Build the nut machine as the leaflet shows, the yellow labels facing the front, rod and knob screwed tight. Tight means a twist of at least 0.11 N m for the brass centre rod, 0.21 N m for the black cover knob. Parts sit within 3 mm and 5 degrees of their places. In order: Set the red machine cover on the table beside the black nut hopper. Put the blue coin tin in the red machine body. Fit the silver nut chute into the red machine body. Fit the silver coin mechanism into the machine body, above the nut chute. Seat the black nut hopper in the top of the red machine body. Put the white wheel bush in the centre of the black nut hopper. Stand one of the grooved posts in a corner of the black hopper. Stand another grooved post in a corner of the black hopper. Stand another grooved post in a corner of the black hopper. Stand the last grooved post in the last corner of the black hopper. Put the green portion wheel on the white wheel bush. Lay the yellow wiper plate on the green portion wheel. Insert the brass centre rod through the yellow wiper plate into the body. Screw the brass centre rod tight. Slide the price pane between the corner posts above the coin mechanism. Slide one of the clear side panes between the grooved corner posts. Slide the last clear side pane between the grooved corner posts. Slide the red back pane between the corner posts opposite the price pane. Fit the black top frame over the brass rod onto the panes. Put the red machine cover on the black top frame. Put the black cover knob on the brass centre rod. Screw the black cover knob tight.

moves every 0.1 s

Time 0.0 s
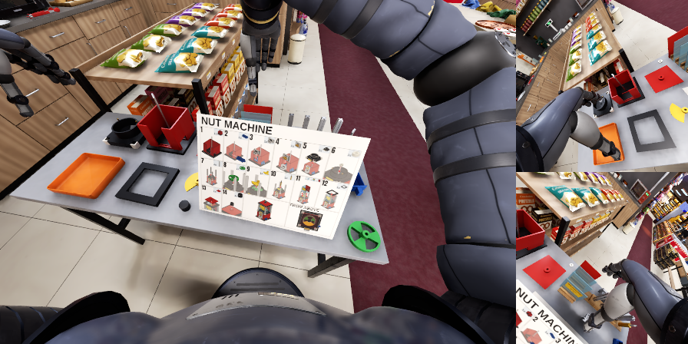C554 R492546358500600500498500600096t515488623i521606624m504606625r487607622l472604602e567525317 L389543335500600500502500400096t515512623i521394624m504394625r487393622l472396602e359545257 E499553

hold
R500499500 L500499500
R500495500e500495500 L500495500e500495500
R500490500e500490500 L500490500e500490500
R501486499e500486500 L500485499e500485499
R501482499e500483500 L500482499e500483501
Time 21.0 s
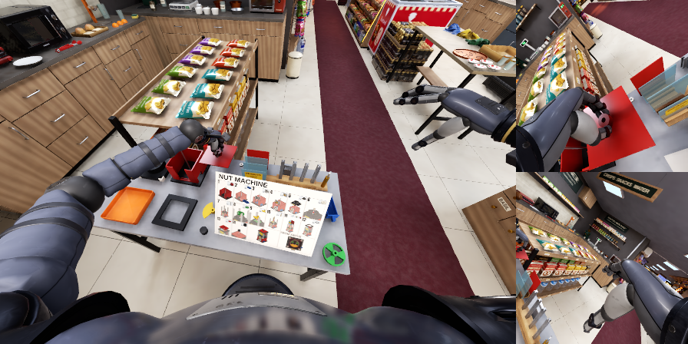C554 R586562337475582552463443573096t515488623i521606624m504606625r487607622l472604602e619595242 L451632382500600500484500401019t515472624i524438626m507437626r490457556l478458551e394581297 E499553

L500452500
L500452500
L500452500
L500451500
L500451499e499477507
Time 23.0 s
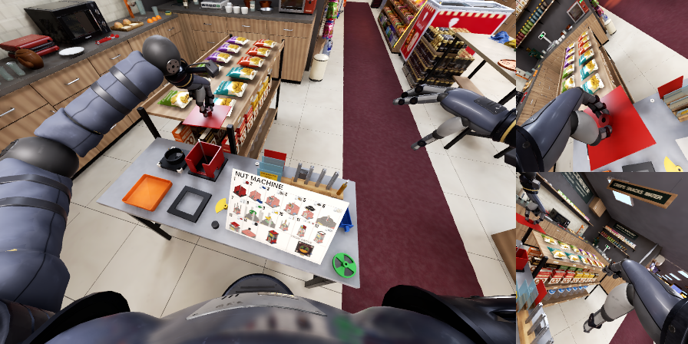C554 R585563337475582552463443573096t515488623i521606624m504606625r487607622l472604602e620594240 L451583382500600499484499401019t516472624i524438626m507437626r490457556l478458551e394560306 E499553

R499500499 B500500561
B500500567
B500500572
R499499500 B500500576
L499499499 B500500578
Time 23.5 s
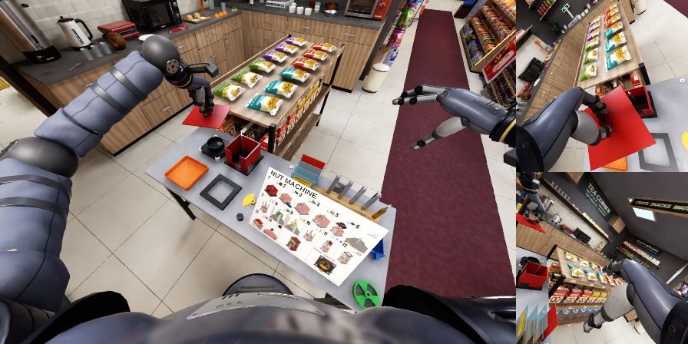C554 R585563337475582552463443573096t515488623i521606624m504606625r487607622l472604602e620594238 L451583382500600499484499401019t516472624i524438626m507437626r490457556l478458551e395560307 E499553

L499499499 B500500580
B500500580
B500500579
B500500576
R500500499500500501500 B500500573
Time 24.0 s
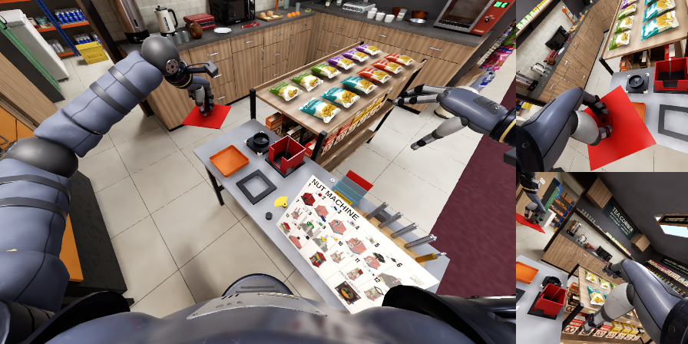C554 R585563337475582552463443573096t515488623i521606624m504606625r487607622l472604602e620594239 L450583382500600499484499401019t516472624i524438626m507437626r490457556l478458551e395560306 E499553

B500500569
R500500499500500500500 B500500563
B500500556
B500500548
R502500499 L502499500 B500500540
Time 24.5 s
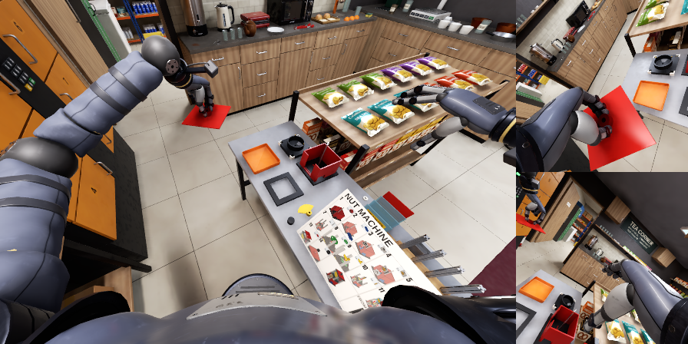C554 R585563337475582551464443573096t515488623i521606624m504606625r487607622l472604602e620594240 L451583382500600499484499401019t516472624i524438626m507437626r490457556l478458551e394560305 E499553

B500500531
B500500521
R501500498 B500500512
R502499498 L502498499 B503500504
B512500500
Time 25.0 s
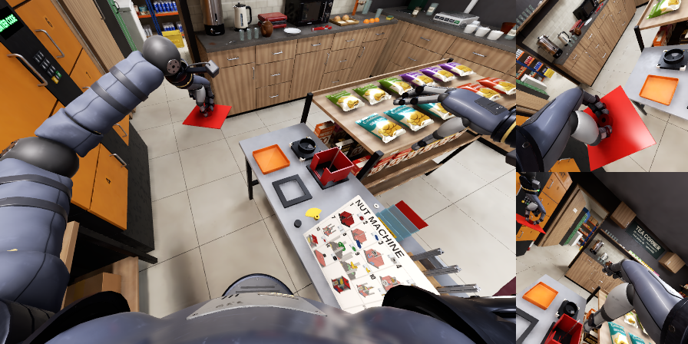C553 R586562337475582552464442573096t515488623i521606624m504606625r487607622l472604602e619595242 L451583382500600500484500401019t516472624i524438626m507437626r490457556l478458551e393560304 E499553

B525500498
L500502505 B538500499
R499503507 B548500499
B556500499
B560500499
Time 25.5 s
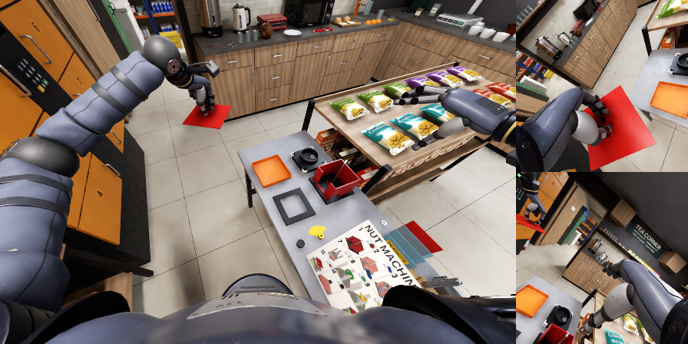C554 R586563337475582551464443573096t515488623i521606624m504606625r487607622l472604602e619595238 L451583382500600499484499401019t516472624i524438626m507437626r490457556l478458551e393560300 E499553

B560500500
B556500500
B550500500
B540500499
B528500499
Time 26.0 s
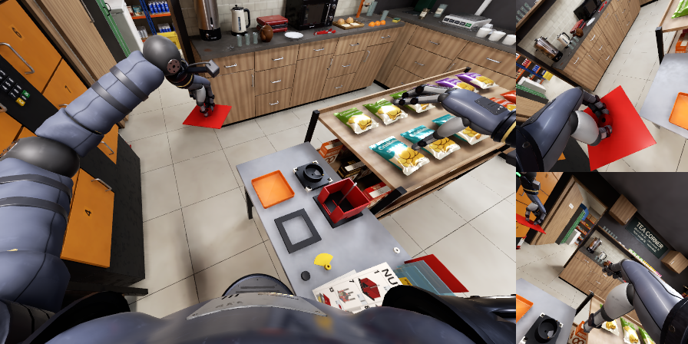C554 R586563336475582551464443574096t515488623i521606624m504606625r487607622l472604602e619594239 L451584382500600499484499401019t516472624i524438626m507437626r490457556l478458551e393560301 E499553

B515500500
B504500498
B499500490
B499500479
L502499500 B500500468
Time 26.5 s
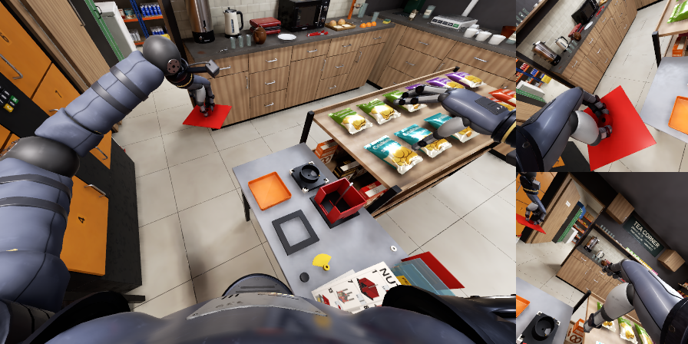C553 R586562337475582552464443573096t515488623i521606624m504606625r487607622l472604602e620595245 L451583382500600500484500401019t516472624i524438626m507437626r490457556l478458551e392560304 E499553

R502502502 B500500458
B500500449
R502500498 L502498499 B500500442
B500500436
L501498498 B500500430
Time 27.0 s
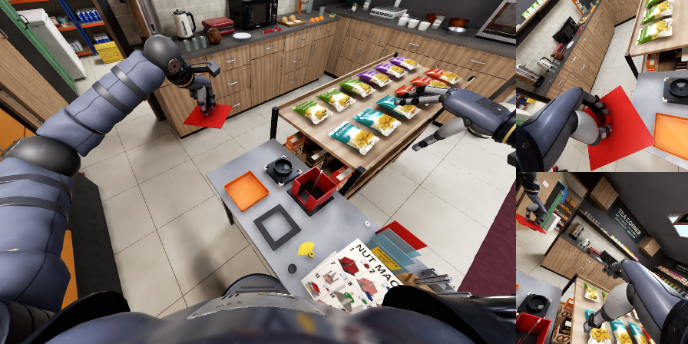C554 R586563337475582551464443573096t515488623i521606624m504606625r487607622l472604602e619595246 L452583382500600499484499401019t516472624i524438626m507437626r490457556l478458551e391560302 E499553

R501500500500501500500 B500500426
L500500500500501501500 B500500423
R500500499 L500499500 B500500421
B500500421
R500499498 B500500423
